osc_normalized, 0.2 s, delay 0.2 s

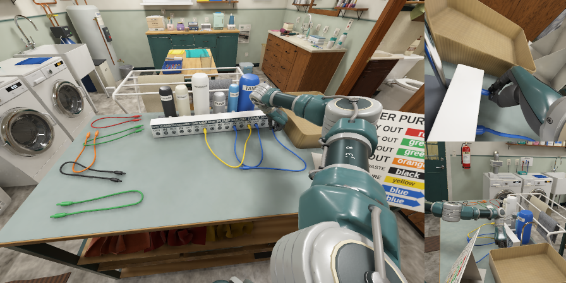R 438 -662 898, 11 -11 -99, -71 -70 -1, 1, tips 15 36 125, 24 51 126, 6 54 127, -10 40 60, -21 40 54. Base. Head -36 43. Camera 119 -55 1381, 59 -43 -68, -59 -81 0

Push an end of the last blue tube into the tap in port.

[-0.002, -0.006, 0.000, 0.000, 0.000, 0.000, 1.00, 0.000, 0.000, 0.000, 0.000, 0.000, 0.000, 0.000, 0.000, 0.000, 0.000, 0.000, 0.000, -0.002, 0.007, -0.007, 0.000, 0.000, 0.000, 0.000, 0.000]
